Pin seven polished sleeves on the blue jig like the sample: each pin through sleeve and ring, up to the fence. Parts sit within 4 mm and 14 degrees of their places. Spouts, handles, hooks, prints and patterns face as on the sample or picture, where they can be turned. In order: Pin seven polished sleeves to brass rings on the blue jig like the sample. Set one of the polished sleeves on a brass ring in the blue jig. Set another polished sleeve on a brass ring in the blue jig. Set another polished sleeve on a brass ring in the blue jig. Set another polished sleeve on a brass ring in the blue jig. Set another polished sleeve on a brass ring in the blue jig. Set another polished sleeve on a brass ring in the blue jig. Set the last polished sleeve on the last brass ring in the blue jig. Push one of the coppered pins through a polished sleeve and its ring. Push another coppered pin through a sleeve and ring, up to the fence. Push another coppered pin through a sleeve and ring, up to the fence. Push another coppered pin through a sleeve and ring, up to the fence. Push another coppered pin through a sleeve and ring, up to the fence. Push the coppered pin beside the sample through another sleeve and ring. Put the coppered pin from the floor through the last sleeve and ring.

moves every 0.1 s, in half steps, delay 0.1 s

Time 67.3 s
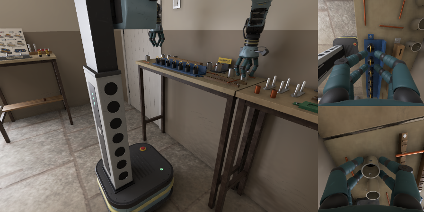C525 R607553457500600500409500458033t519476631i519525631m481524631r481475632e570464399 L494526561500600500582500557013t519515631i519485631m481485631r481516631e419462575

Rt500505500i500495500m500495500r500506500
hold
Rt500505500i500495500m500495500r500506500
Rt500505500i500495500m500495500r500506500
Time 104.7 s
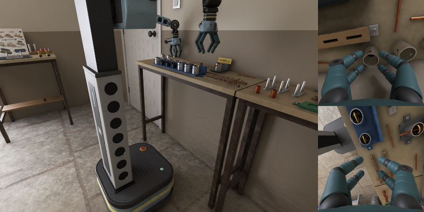C525 R558526469500600500596500528032t519476631i519524631m481524631r481476631e568444398 L530550587508600503458500591034t519525631i519475631m481475631r481525631e453471573

L499512499
hold
hold
hold
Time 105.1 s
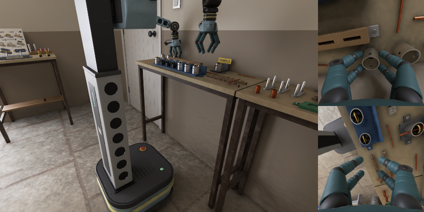C525 R558526469500600500596500528032t519476631i519524631m481524631r481476631e568444398 L530552587508600503458500591034t519525631i519475631m481475631r481525631e454472573

Lt500496500i500505500m500504500r500495500
hold
Lt500496500i500505500m500504500r500495500
Lt500496500i500505500m500504500r500495500
Lt500496500i500505500m500504500r500495500
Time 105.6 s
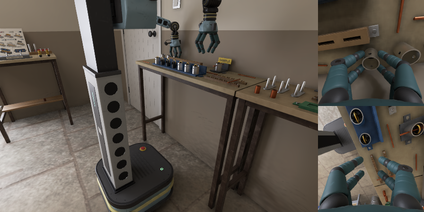C525 R558526469500600500596500528032t519476631i519524631m481524631r481476631e568444398 L530552587508600503458500591026t519521631i519479631m481478631r481521631e454472573

Lt500496500i500505500m500504500r500495500
Lt500496500i500500499m500504500r500499500
Lt500501500i500499500m500504500r500501500
Lt500498499i500506498m500503499r500495498
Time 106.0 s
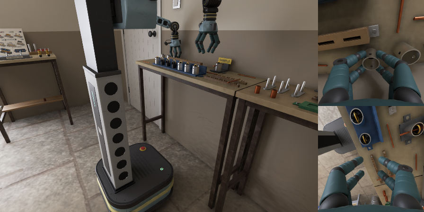C525 R558526469500600500596500528032t519476631i519524631m481524631r481476631e568444398 L530552587508600503458500591020t519518631i519482631m481482631r481518631e454472573

Lt500495498i500512496m500508497r500489496
Lt500495499i500508498m500505498r500491497
Lm500505498
Lr500493498
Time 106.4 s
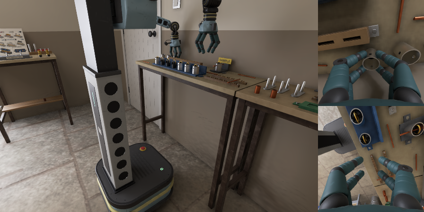C525 R558526469500600500596500528032t519476631i519524631m481524631r481476631e568444398 L530552587508600503458500591017t519517630i519483631m481484631r481517631e454472573

hold
hold
L499494499
L499486499
L497468497
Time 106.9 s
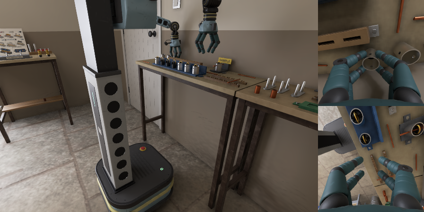C525 R558526469500600500596500528032t519476631i519524631m481524631r481476631e568444398 L530552587508600503458500591017t519517631i519483631m481483631r481516631e454472573

L494450494
L487430482
L475418463500498500500i500508498m500507498r500492498
L458420437500496500500t499496498i500509497r500491497e449458514
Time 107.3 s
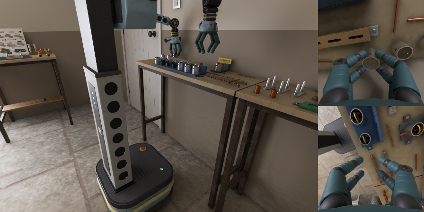C525 R558526469500600500596500528032t519476631i519524631m481524631r481476631e568444398 L529545586508600503458500591017t519517631i519483631m481483631r481516631e452469574

L443430413t499495498i500510497m500509497r500490497e442462512
L432452396499494501500m500508497e441476508
L425472386499494501500e443488505
L423488382499494501500r500491497
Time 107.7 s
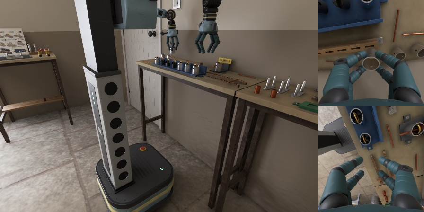C525 R558526469500600500596500528032t519476631i519524631m481524631r481476631e567444398 L521533574508600504456500590017t519516630i519483631m481483631r481516631e442463576

L423498382499494501500
L430504392499494501500
L439508406
L455512432497496503500
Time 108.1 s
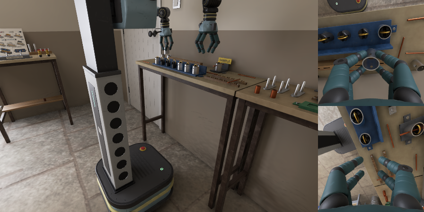C525 R558526469500600500596500528032t519476631i519524631m481524631r481476631e568444398 L509532556508600505452499588017t519516630i519483631m481483631r481516631e433463577

L471516459
L485514479
hold
hold
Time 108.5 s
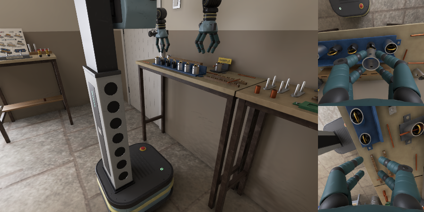C525 R558526469500600500596500528032t519476631i519524631m481524631r481476631e568444398 L504534547507600504451500587017t519516630i519483631m481483631r481516631e432464577

hold
hold
hold
L499510499
L497522500
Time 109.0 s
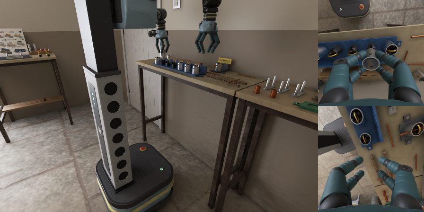C525 R558526469500600500596500528032t519476631i519524631m481524631r481476631e568444398 L503535547507600504451500587017t519516630i519483631m481483631r481516631e432464577

L497532500
L499538501
L499540499
L499540499
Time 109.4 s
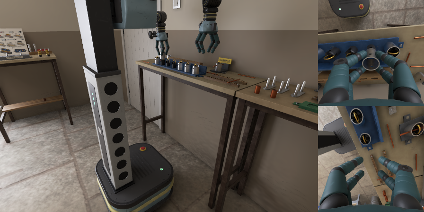C525 R558526469500600500596500528032t519476631i519524631m481524631r481476631e568444398 L503539547507600504451500587017t519516630i519483631m481483631r481516631e432466576

L499536499
L499532499e511504500
L499528499
L499522499
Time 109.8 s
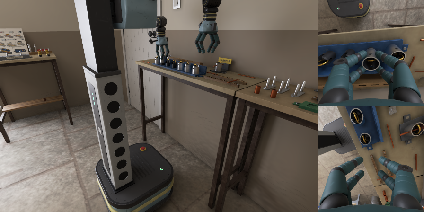C525 R558526469500600500596500528032t519476631i519524631m481524631r481476631e568444398 L503546547507600504451500587017t519516630i519483631m481483631r481516631e434468576

L499514499
L499508499t500497499i500508498m500506498r500493498
Lt500499499i500503499m500502499r500498499
Lt500501500i500499500m500499500r500501500
